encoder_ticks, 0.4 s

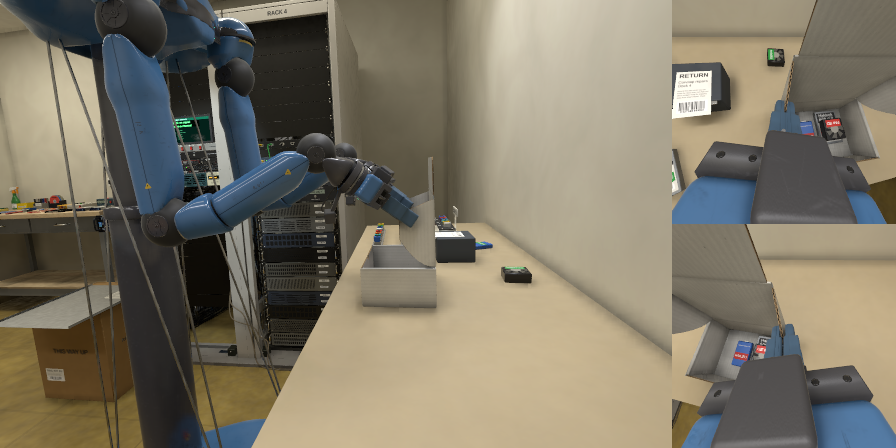R joints -8 -3 121 7 -66 -8, 564 -122 193, 76 22 -61, 28 -96 1, 6. L joints -9 -2 120 7 -66 -8, 569 117 193, 76 -23 -61, -29 -96 -1, 2. Torso joints 763. Base. Camera 545 -862 304, -17 97 -16, 99 16 -6
1957,2019,3419,2128,1295,1953,6,1950,2026,3410,2128,1302,1954,2,763,0,0,2048

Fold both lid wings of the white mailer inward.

1784,1967,3400,1752,1398,2368,0,1781,1971,3391,1757,1409,2364,0,763,0,0,2048
